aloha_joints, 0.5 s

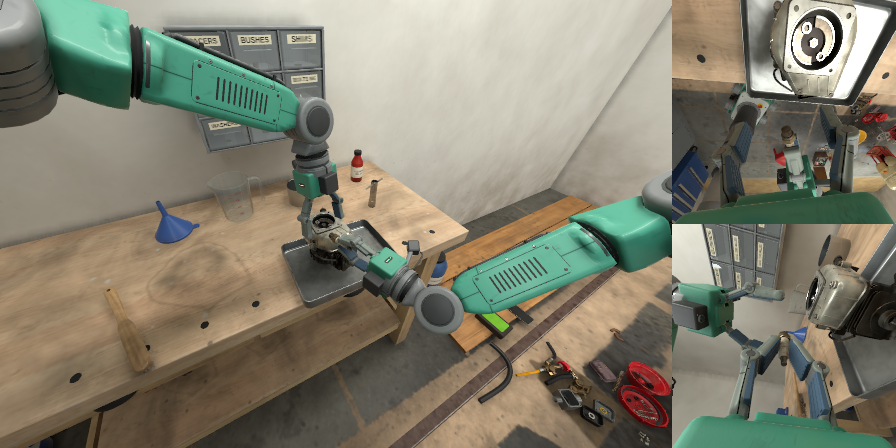R joints 92 30 50 122 -44 60 -141, 490 -14 1066, 71 71 0, 0 0 -100, 12. L joints 118 4 50 77 -40 -64 94, 535 31 1085, -11 -12 -99, 71 -70 1, 81. Torso joints 416. Base. Head 0 40. Camera 125 5 1430, 76 0 -64, 0 -100 0
[2.065, 0.067, 0.871, 1.340, -0.695, -1.115, 1.643, 0.70, 1.602, 0.519, 0.881, 2.138, -0.761, 1.053, -2.464, 0.10, 0.416, 0.000, 0.000, 0.000, 0.000, 0.699]

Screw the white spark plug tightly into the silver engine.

[2.007, -0.048, 0.820, 1.157, -0.735, -1.149, 1.619, 1.00, 1.470, 0.584, 0.799, 2.015, -1.015, 1.048, -2.325, 0.00, 0.416, 0.000, 0.000, 0.000, 0.000, 0.700]
